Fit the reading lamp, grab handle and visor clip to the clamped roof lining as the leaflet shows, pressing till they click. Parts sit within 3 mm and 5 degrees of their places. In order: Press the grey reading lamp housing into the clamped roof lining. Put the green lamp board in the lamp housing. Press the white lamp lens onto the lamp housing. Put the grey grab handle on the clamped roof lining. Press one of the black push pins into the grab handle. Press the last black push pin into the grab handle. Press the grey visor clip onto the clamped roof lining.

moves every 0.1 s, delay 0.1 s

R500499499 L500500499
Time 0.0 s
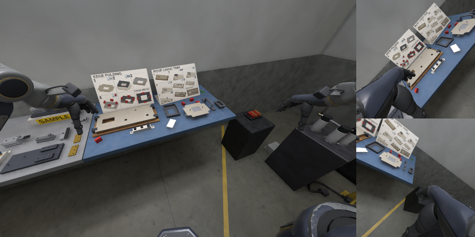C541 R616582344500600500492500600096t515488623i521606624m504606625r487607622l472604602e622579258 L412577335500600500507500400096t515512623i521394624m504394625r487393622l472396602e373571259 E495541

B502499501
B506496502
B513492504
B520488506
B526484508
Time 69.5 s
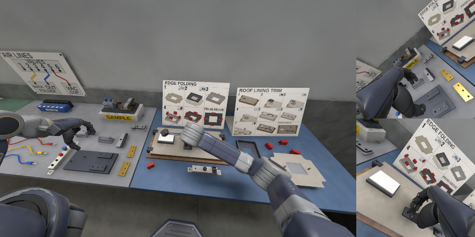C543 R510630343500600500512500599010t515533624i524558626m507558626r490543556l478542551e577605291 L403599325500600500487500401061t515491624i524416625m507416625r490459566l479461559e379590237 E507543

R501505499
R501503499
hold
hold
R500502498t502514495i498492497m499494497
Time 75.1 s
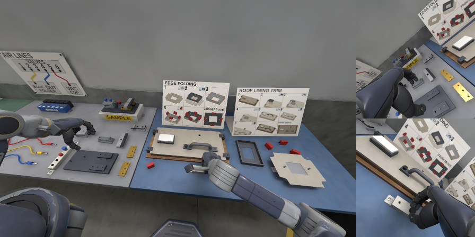C543 R532642314500600500511500599013t515531624i524559626m506559626r490540566l479539560e598617258 L403599325500600500487500401061t515491624i524416625m507416625r490459566l479461559e379590237 E507543

R501498499t501510497m500495498r500500497l501500497
R501490499
R500481499t501510497i499494498m499494498r500500497l501500497
R500472499i499493498r500500497
R501466499l500500498
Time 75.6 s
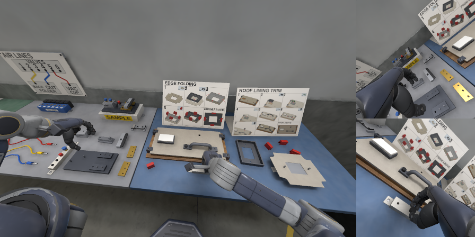C543 R531638314500600500511500599011t515533624i524559626m506558625r490540563l480539557e597616261 L403600325500600500487500401061t515491624i524416625m507416625r490459566l479461559e379590237 E507543

R503459502t500510497m500495498r500500497l500500498e495487529
R506456508t501512496i498493497m500495497l500500498e497481533
R514465520t501514496i498492497m500494497r500500497l500501498e503481522
R523478531l500501498e510485508
R528490537r499501498e513489498
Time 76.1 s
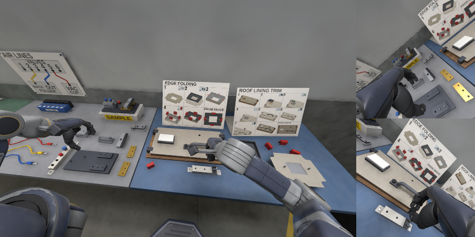C543 R534618318500600500510500599009t515533624i524557625m506558625r491540559l479540553e595609274 L403600325500600500487500401061t515491624i524416625m507416625r490459566l479461559e379590237 E507543

R527499537l500501499e512494493
R524509532e508500490
R519516526501501500500r500501499l500501499e505505488
R512522515e502509487
R506525506
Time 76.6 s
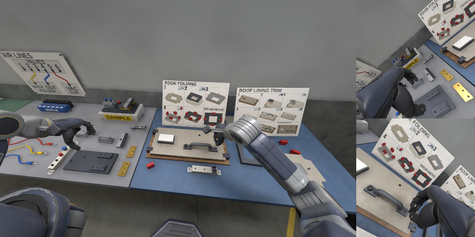C543 R547619337500600499511501599009t515533624i524558625m506558625r490541557l478541551e600607271 L403600325500600500487500401061t515491624i524416625m507416625r490459566l479461559e379590237 E507543

R502523501r500502499
R501518499
R500510499
R500504499
hold
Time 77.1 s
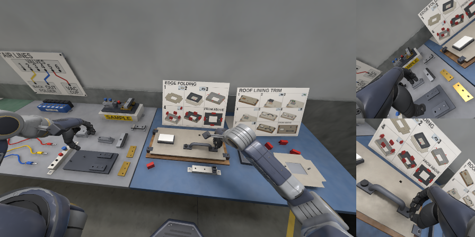C543 R549629339500600500511500599009t515533624i524558625m506558625r490543556l478541551e599612265 L403599325500600500487500401061t515491624i524416625m507416625r490459566l479461559e379590237 E507543

hold
R500500499
R500501499
R500502499
R500503499
R501504499
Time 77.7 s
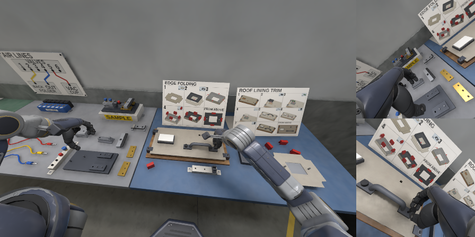C543 R548630339500600500511500599009t515533624i524558625m506558625r490543556l478541551e599612265 L403599325500600500487500401061t515491624i524416625m507416625r490459566l479461559e379590237 E507543

R501505499
R500504499
R500501499
hold
hold
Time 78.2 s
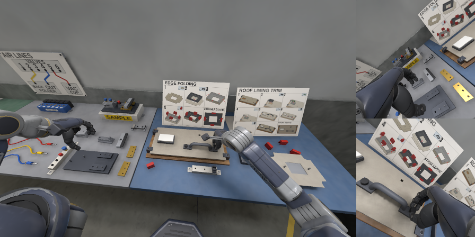C543 R548632339500600500511500599009t515533624i524557625m506558625r490543556l478541551e598613264 L403599325500600500487500401061t515491624i524416625m507416625r490459566l479461559e379590237 E507543

R501502499t502521492i497488496m500490496
R501506499t503526489i497486494m500488494
R500508499t503527489i496485494m500487494
R500509498
R500509498
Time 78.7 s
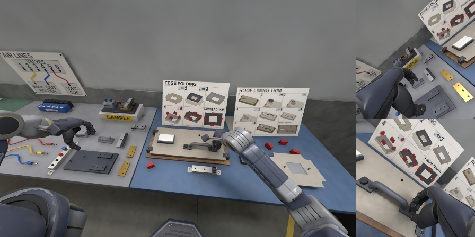C543 R548634339500600500511500599008t515534624i524557625m507558625r490543556l478541551e598614263 L403599325500600500487500401061t515491624i524416625m507416625r490459566l479461559e379590237 E507543

R500510498
R500512498
R500513498e500502495
hold
hold
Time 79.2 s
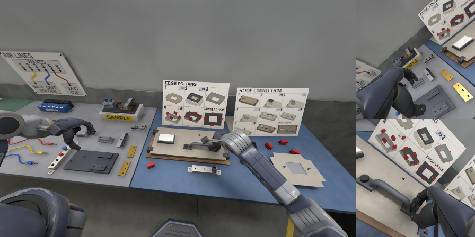C543 R549637339500600501511499599009t514534624i523557625m507558625r490543556l478541551e598615261 L403600325500600500487500401061t515491624i524416625m507416625r490459566l479461559e379590237 E507543

hold
R501504498
R501501498t504520492i498489496m499489495
Rt501507498i499496499m499496498
R501501498t500499500i500501500m500501500
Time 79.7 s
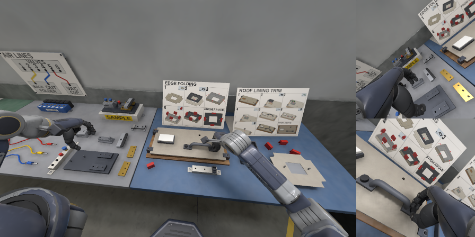C543 R548637339500600500511500599009t514534624i523557625m507559625r490543556l478541551e598615261 L403600325500600500487500401061t515491624i524416625m507416625r490459566l479461559e379590237 E507543

Rt500498500i500502500m500502500
Rt500497500i500503500m501503500
Rt500496500i499503500m501504500
Ri499503500
Rt500499500i499504500m500503500
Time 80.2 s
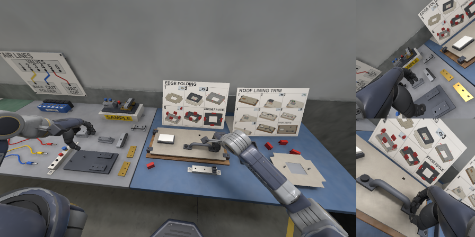C543 R548637339500600500511500599017t514530624i523560625m508563625r490543556l478541551e598615261 L403600325500600500487500401061t515491624i524416625m507416625r490459566l479461559e379590237 E507543

R501498499t500498500i500507500m500506500r500499501l500499501
R501487499t501494500i500510500m499511500r500499502l501497503
R500474497i501507500m499508500r500498506l501498505
R497471484m499503500r500499504
R494475469r500497504l500500503e505496501
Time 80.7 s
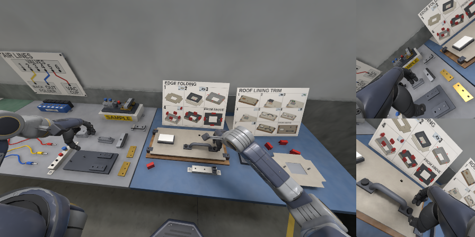C543 R548630338500600500512500599033t515524624i523571625m507573625r490541560l479539555e598613264 L403600325500600500487500401061t515491624i524416625m507416625r490459566l479461559e379590237 E507543

R492486458500499500500r500498503e503502491
R491496453r500499503l500500502e500509484
R491505457r500500502e498512480
R493511465r500500502l500500502
R496515479r500500502
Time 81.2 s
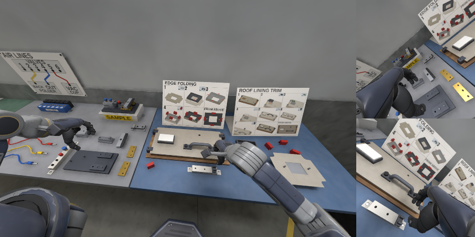C543 R543626317500600501511499599034t515523624i524571625m507572625r490539564l478539558e599615258 L403599325500600500487500401061t515491624i524416625m507416625r490459566l479461559e379590237 E507543

R499515491r500501501l500500502
R500510497r500501501
hold
hold
hold
R501508499
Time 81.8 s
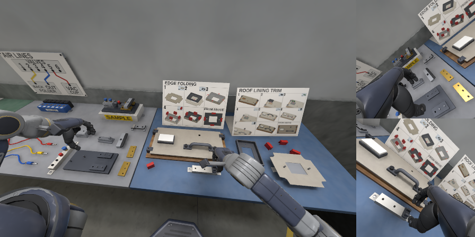C543 R542631313500600500511500599034t515523624i524571625m507572625r490540566l478539560e598619251 L403600325500600500487500401061t515491624i524416625m507416625r490459566l479461559e379590237 E507543

R501516499500499500500
R501516499
R501513499t500503501i500496500m500496500
R501511499i500495500m500495500
R500509499t500504500i500495500m500495500
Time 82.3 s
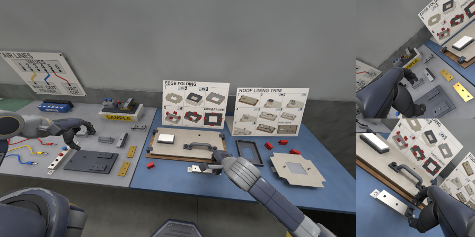C543 R543638313500600500510500600033t515523624i524570625m507571625r490540566l478539560e599620246 L403599325500600500487500401061t515491624i524416625m507416625r490459566l479461559e379590237 E507543

R500505499t500505500i500495500m500495500
Rt500505500i500495500m500495500
R501500499t500504500i500495500m500495500
Rt500500499i500497500m500495500
Rt500505499i500498499m500498499
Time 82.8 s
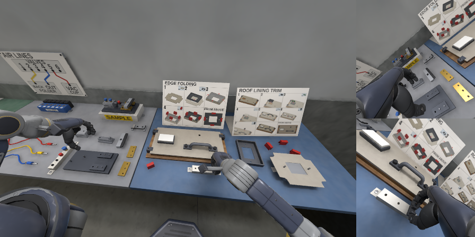C543 R543640313500600500510500600020t515529625i524563626m507564626r490540566l478539560e599620244 L403600325500600500487500401061t515491624i524416625m507416625r490459566l479461559e379590237 E507543

Rt501512497i499495498m499496498r500500498l501500498
Rt502518495i499492497m499493496r500500497
R501498499m499492496l501501497
R501489499t502517495i499491497m500490496r500500497l501500497
R501478499r500500497
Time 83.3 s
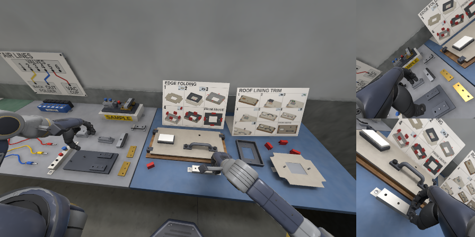C543 R543640313500600500510500600018t515530624i524562625m506564625r490540564l479539558e599620244 L403600325500600500487500401061t515491624i524416625m507416625r490459566l479461559e379590237 E507543

R500467499r500500497l500500498e499495527
R500458501r500500497l500500498e500489539
R498457511e498482549
R495462523r500501497l500501498e495477553
R492473536e493477547
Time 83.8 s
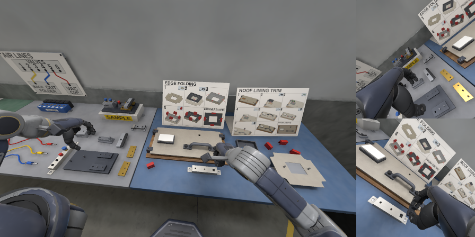C543 R542622315500600500510500600018t515530624i524562625m507564626r491540559l479539554e598615261 L403599325500600500487500401061t515491624i524416625m507416625r490459566l479461559e379590237 E507543

R490484545e491479538
R490493548r499501499l500501498e490482530
R490498549e489485526
R490500548e488486523
R491502547r500501499l500501499e487487521
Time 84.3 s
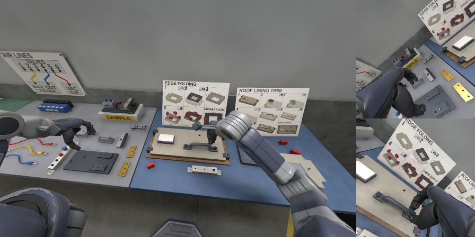C543 R537614339500600499510501600018t515530624i524562625m507564626r490541557l478541551e593604281 L403600325500600500487500401061t515491624i524416625m507416625r490459566l479461559e379590237 E507543

R492507543e488490517
R494512539e488494513
R495517531502501500500e489499507
R497522522e492504501
R500526511e496509496
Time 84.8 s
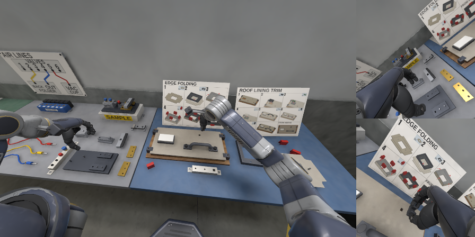C543 R532618361500600499510501599018t515530624i524562625m507564626r490542556l478542551e586599290 L403599324500600500487500401061t515491624i524416625m507416625r490459566l479461559e379590237 E507543

R502527503
R502524500
R501519499
R501511498
R501504498
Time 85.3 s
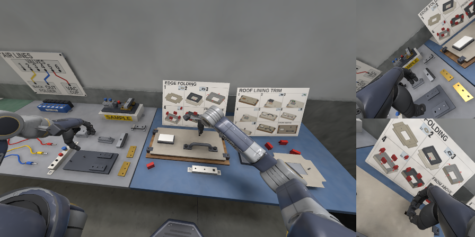C543 R532631365500600500510500599018t515530624i524562625m507564626r490542556l478542551e584604287 L403599324500600500487500401061t515491624i524416625m507416625r490459566l479461559e379590237 E507543

hold
hold
R501500500500501500500
R501501500
R500501500500501500500
R500503499
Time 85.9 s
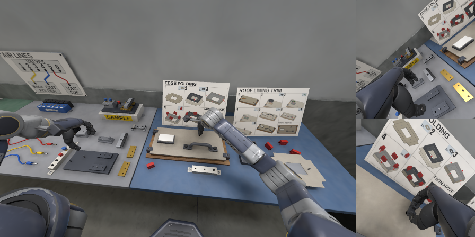C543 R532632365500600500511500599018t515530624i524562625m507564626r490542556l478542551e584605287 L403599325500600500487500401061t515491624i524416625m507416625r490459566l479461559e379590237 E507543

R501504499
R502505499
R501504499
hold
hold
